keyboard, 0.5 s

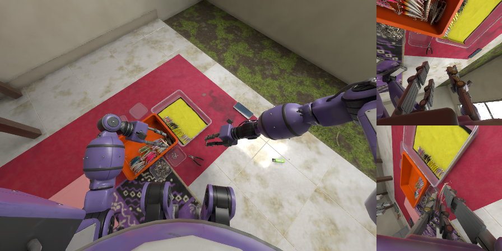R 123 728 198, -65 76 4, 70 62 -36, 13. L -144 640 175, 66 75 -4, 21 -13 97, 43. Head 3 69. Camera 929, 0 93 37, 100 0 0

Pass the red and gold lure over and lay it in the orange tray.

R> a61 r56 s19 i12 q8 j21 x4 L> d32 r3 s1 k34 q24 l19 x17
